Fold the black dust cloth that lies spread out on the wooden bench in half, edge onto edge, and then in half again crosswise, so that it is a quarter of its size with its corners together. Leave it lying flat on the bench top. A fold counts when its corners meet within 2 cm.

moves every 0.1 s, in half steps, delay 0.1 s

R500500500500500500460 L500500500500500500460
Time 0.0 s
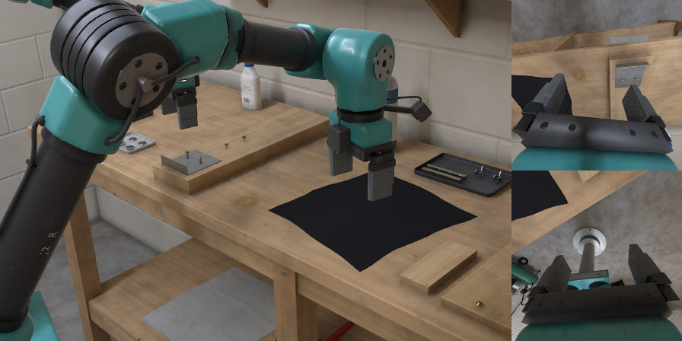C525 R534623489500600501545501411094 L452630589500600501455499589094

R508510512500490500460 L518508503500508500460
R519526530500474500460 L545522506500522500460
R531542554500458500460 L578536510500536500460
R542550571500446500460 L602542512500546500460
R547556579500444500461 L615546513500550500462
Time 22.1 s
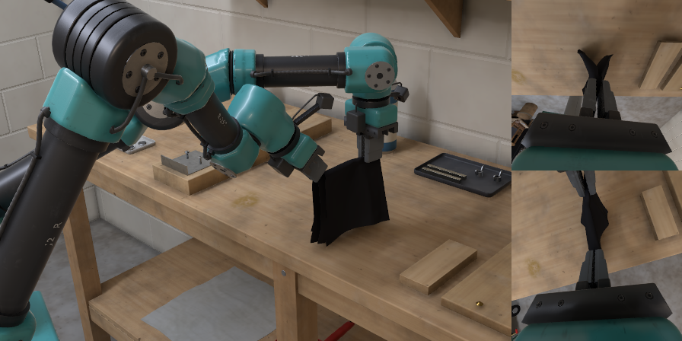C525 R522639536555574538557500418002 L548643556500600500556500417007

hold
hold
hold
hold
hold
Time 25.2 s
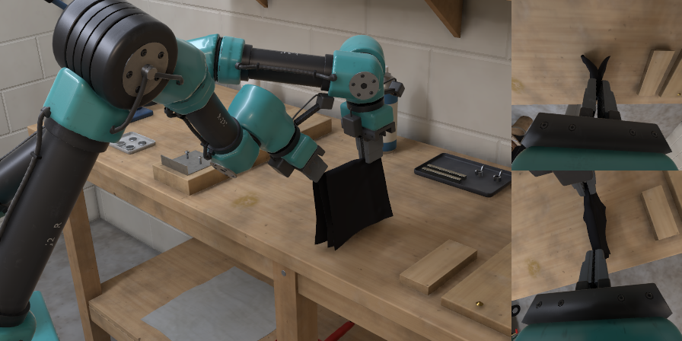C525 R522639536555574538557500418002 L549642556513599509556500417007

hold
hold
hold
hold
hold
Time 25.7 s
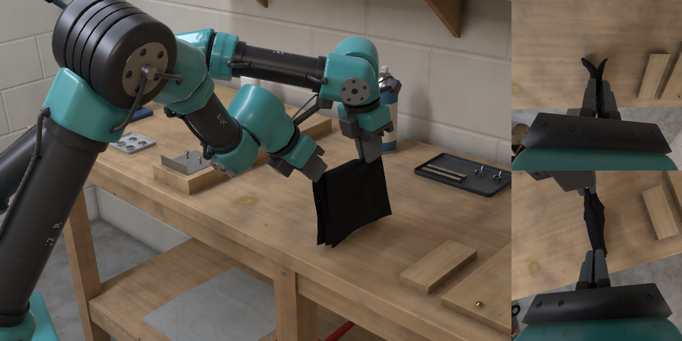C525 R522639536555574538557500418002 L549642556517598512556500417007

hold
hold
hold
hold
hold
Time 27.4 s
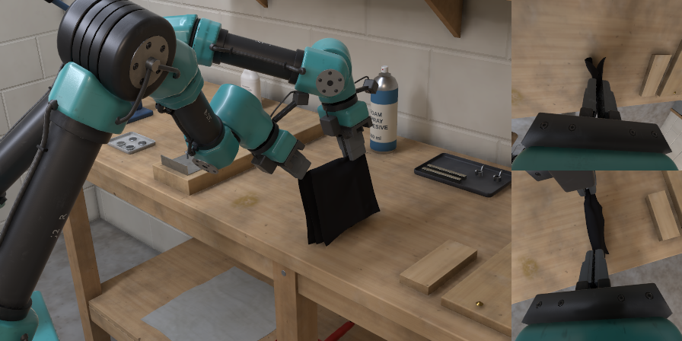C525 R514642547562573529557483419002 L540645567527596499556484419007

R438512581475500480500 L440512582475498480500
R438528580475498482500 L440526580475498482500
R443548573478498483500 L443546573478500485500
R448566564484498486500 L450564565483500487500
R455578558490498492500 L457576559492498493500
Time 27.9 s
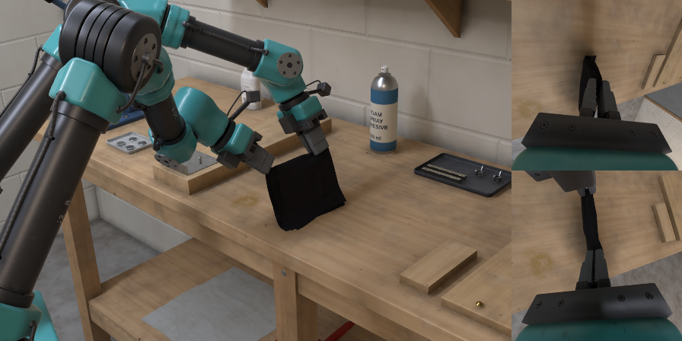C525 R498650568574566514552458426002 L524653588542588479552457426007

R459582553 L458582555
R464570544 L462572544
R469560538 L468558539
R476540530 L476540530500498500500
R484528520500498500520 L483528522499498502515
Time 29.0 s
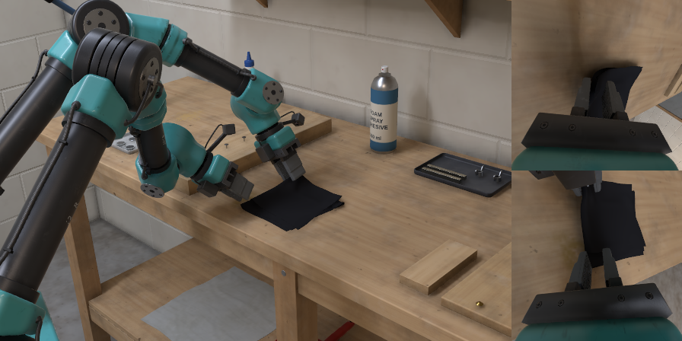C525 R486672583575565513552454428022 L513674602544587478553455428022

hold
R488486498501500503518 L492484504502500501518
R474472495499502508540 L485466507503502503540
R460450492497504518540 L478444509507502511540
R455434490498506529540 L478430509510502519540
R456420486498506533540 L483420505511502521540
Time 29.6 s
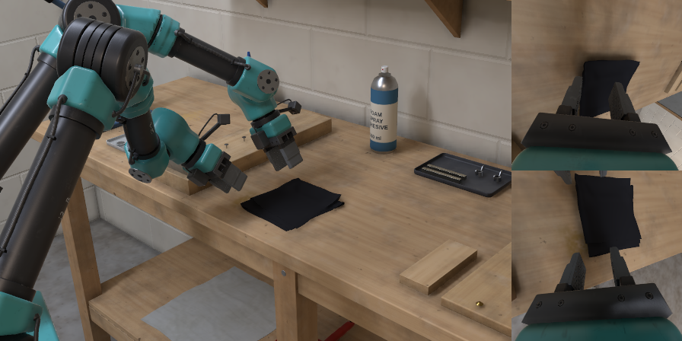C525 R479664581568572512555459427047 L509665604539590481555461426050

R464420487497506531540 L489424502511502523540
R474430490497506525534 L494436500510502519500
R484446492497504520500 L498454499508502514500
R493470495 L499476497
L501492498
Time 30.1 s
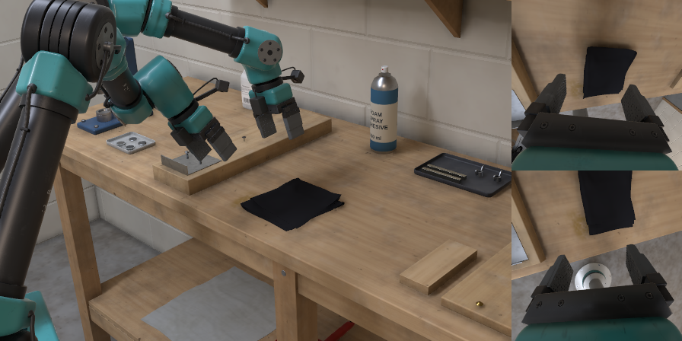C525 R472645578549587508561472426092 L507648604523597488559477422094

R499502502500502500500
hold
R503502497500502500460
R514510486504514501460
R529520473507530505460
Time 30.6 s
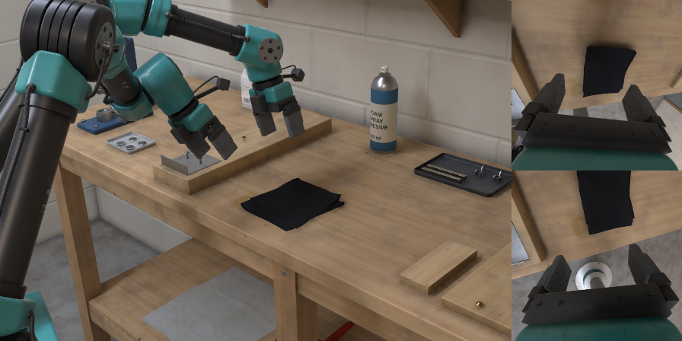C525 R472646578549587507559473424089 L507647604523597488559477422094

R546530457509546505460
R557536449511554506460
R564538447512558509460
R568538448514560509460
R569536453512560507460
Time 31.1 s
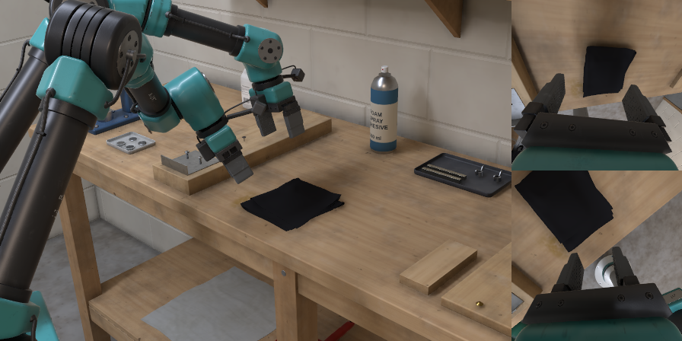C525 R487655565543590493519484403044 L507647604523597488559477422094

R567536457512560507461
R563538462512558507500
R559538467512558507500
R554538475512558507500
R547538481512558509500
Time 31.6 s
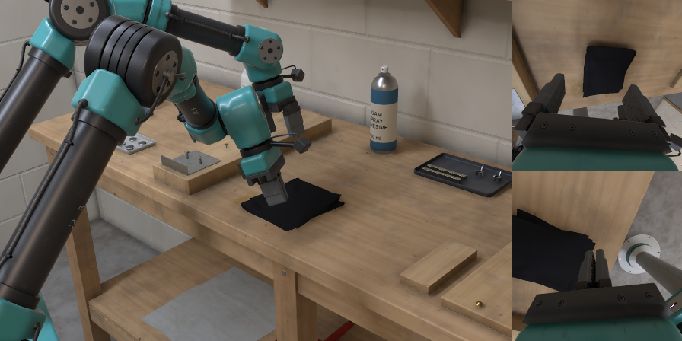C525 R504665555529594484463495407000 L507647604523597488559477422094

R538540491512558509500
R531540497512558507500
R518534504511546506500
R508524507508534503500
R502514505504520501500
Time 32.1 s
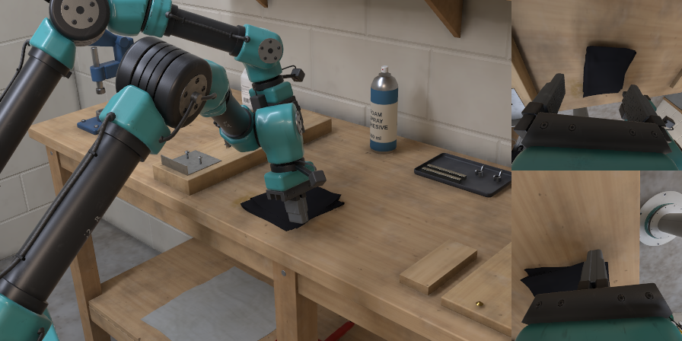C525 R512675554514598483423500436000 L507647604523597488559477422094

hold
hold
hold
R504508506
R509516510
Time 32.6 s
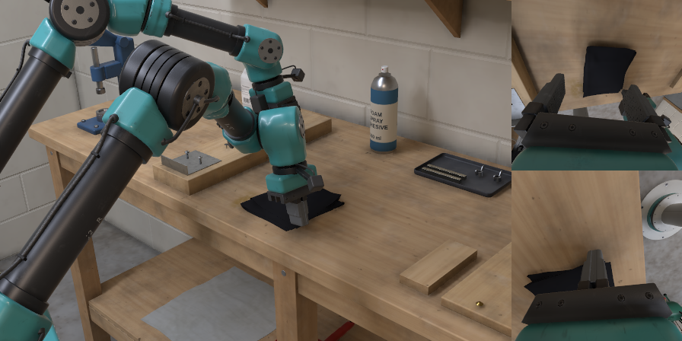C525 R513676554512598483420500440000 L507647604523597488559477422094

R508520507
R503516503
R500510500
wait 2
R500502500
R500496500
R501496498
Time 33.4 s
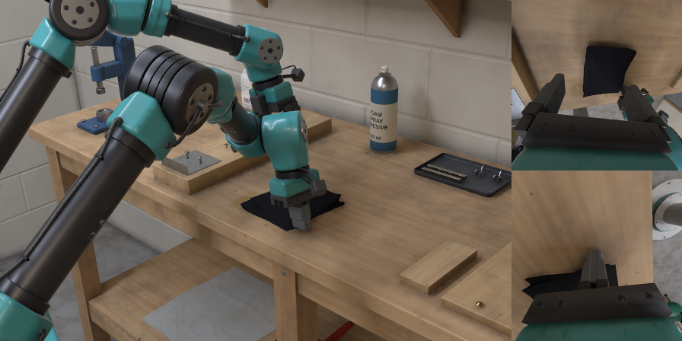C525 R514679555512598484420500440000 L507647604523597488559477422094

R501498496
R501506498
R500510500
R498508499
hold
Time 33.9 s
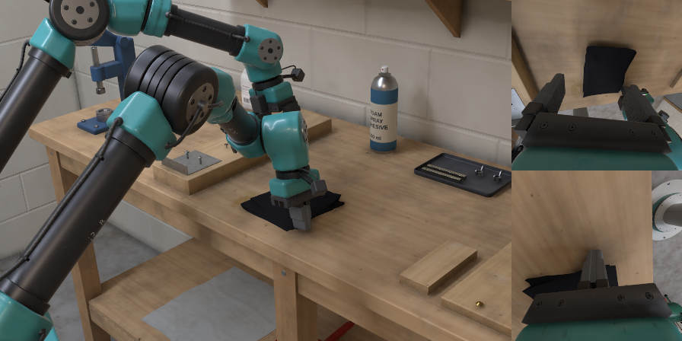C525 R514679555513598483420500440000 L507647604523597488559477422094

R495508496
R491508495
R489508494
R489506494
R493502495
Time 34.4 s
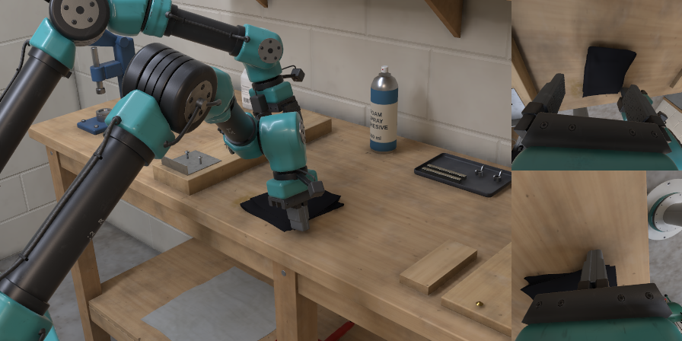C525 R513679554513598484420500440000 L507647604523597488559477422094

R497496497
R499484497
R496470499500500500540
R489452494
R483440487500500500540
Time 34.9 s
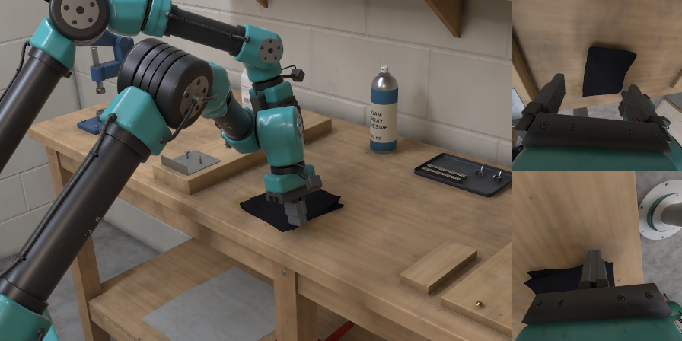C525 R511675553512598484420500440002 L507647604523597488559477422094

R475438480500500500540
R470442478500500500540
R473452481500500500540
R481466487500500500540
R489482494499500502540
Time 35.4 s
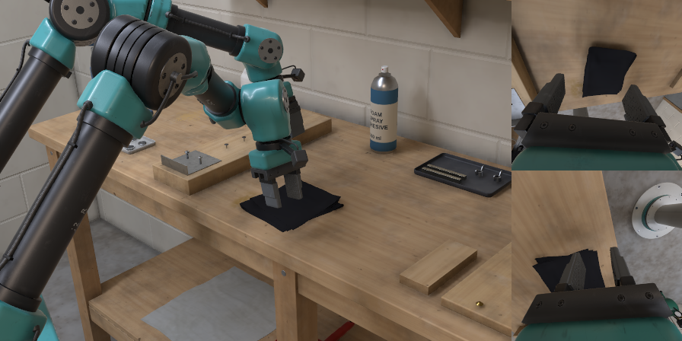C525 R505660548513598484420501440047 L507647604523597488559477422094

R496492499499500502540
R500500500498500499534
hold
R500500500500500500500
R500500500
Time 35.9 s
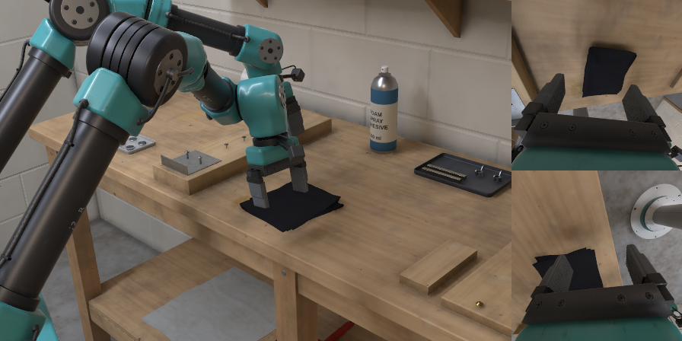C525 R504658548513598483420500440092 L507647604523597488559477422094

R502502501500500500487 L499498502
R515514506500498500500 L495492509
R533526514 L488482515
R546538526500496500500 L487478519
R554544533500494500500 L487476519
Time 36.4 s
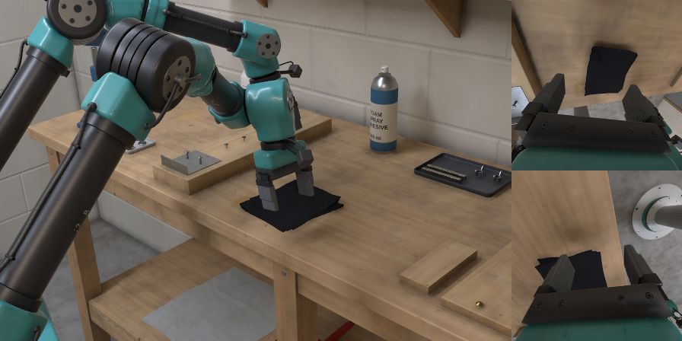C525 R509662550513598484421500439081 L505645606523597488559477422094

R556552540500494500500 L487476519
R547552541 L487478517
R529550532500496500500 L492488510
R512544524500494500500
R503536514 L500500500
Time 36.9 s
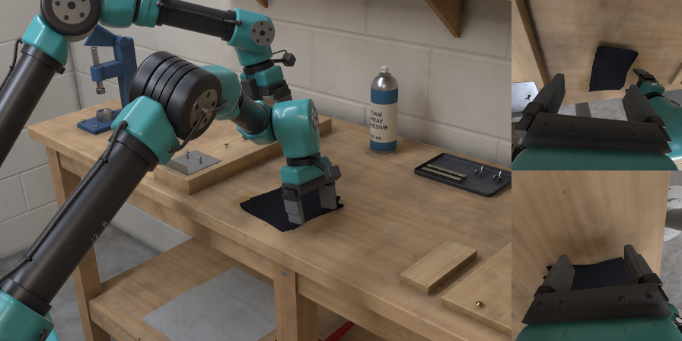C525 R520675560513598484424499435081 L502640610523597488559477422094

R500528504
R500516500
hold
R501510498500500500500
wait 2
R500508500500500500505
R500508500500500500511
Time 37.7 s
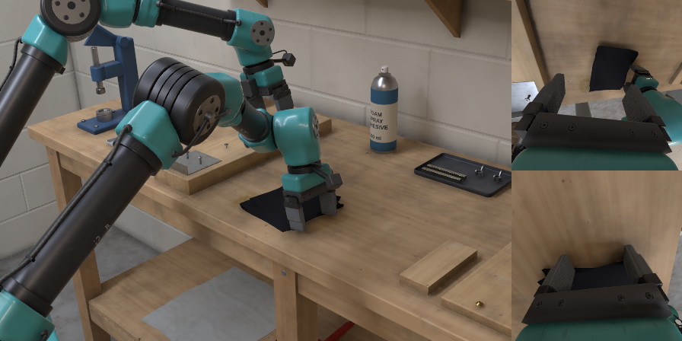C525 R521679561513598485425500434081 L502640610523597488559477422094

hold
R499510497
R499508497
R501506498
R501500498
R499492497
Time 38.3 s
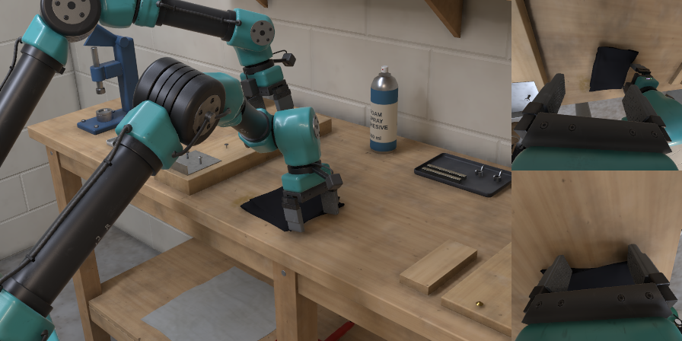C525 R521679561513598485425500434092 L502640610523597488559477422094

R497476497
R491458497
R473440486
R454430474
R440428465
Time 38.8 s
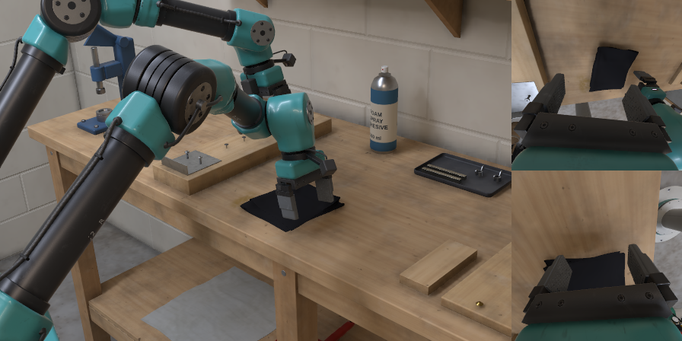C525 R516668558513598485425500434092 L502640610523597488559477422094

R437440464
R445448469
R462462477
R479478488
hold
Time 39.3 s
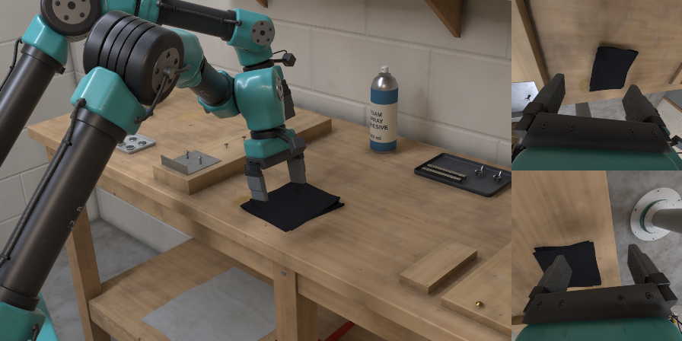C525 R503655550514598485425500434092 L502640610523597488559477422094

R498500499
hold
hold
hold
hold
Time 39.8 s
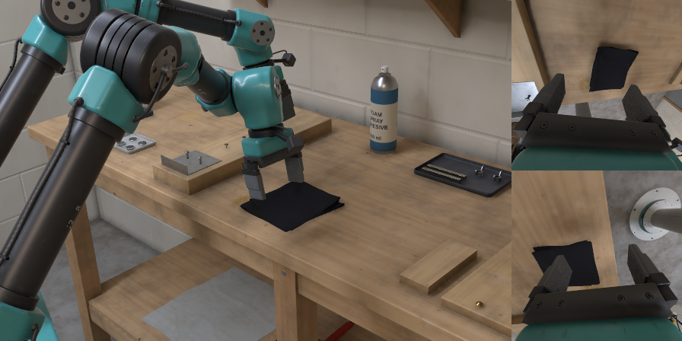C525 R502654550513598485425500434092 L502640610523597488559477422094

hold
hold
hold
hold
hold
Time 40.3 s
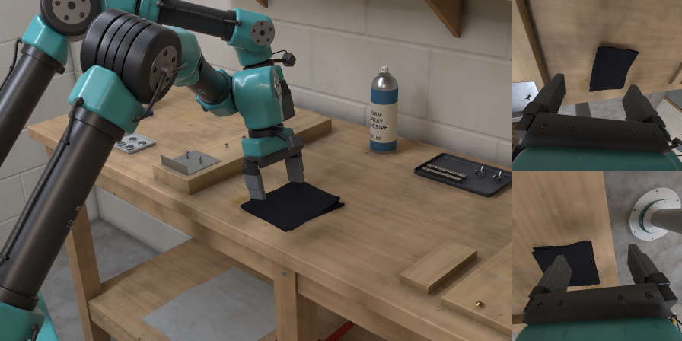C525 R502654550513598485425500434092 L502640610523597488559477422094

done
